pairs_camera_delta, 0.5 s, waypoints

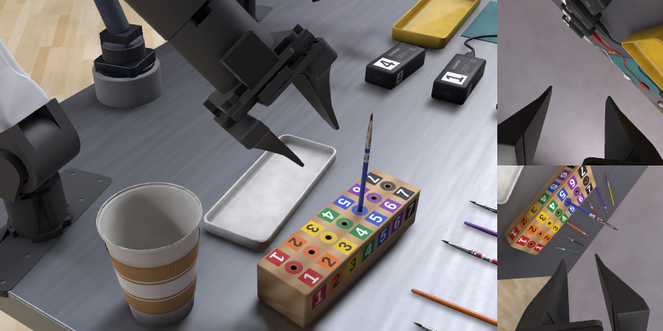R 54 -24 524, 70 66 27, 68 -73 -1, 41. L 248 -317 975, 80 46 -37, 43 -3 90, 75. Camera 1246, -2 -81 -58

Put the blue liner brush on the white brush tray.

R: position x=+3 y=+9 z=+33 rotation rx=-31.6 ry=-20.5 rz=-16.5
